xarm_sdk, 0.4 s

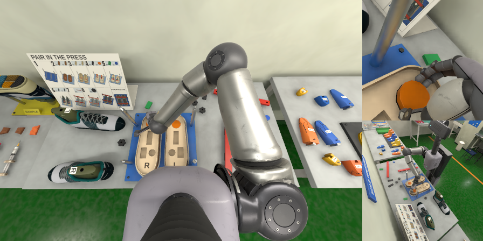R 358 164 853, -7 24 -97, 96 28 0, 42, tips 13 11 104, 20 65 105, 5 66 105, -9 36 47. Base. Head 0 66. Camera 110 0 1443, 41 0 -91, 0 -100 0
arm.set_servo_cartesian([357.9, 163.9, 853.1, 179.9, -14.2, 106.2])
arm.set_gripper_position(443)
arm.move_thumb(12.6, 11.0, 104.4)
arm.move_index(20.0, 65.2, 105.2)
arm.move_middle(5.4, 66.1, 104.9)
arm.move_ring(-9.1, 35.7, 46.7)
base.move(0.0, 0.0, 0.0)
head.move(0.0, 65.9)

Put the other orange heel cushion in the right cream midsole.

arm.set_servo_cartesian([357.3, 163.7, 861.7, 180.0, -14.2, 106.2])
arm.set_gripper_position(578)
arm.move_thumb(12.5, 4.7, 104.4)
arm.move_index(20.0, 72.4, 105.1)
arm.move_middle(5.5, 74.9, 104.9)
arm.move_ring(-9.1, 34.7, 50.7)
base.move(0.1, 0.0, 0.0)
head.move(0.1, 65.9)
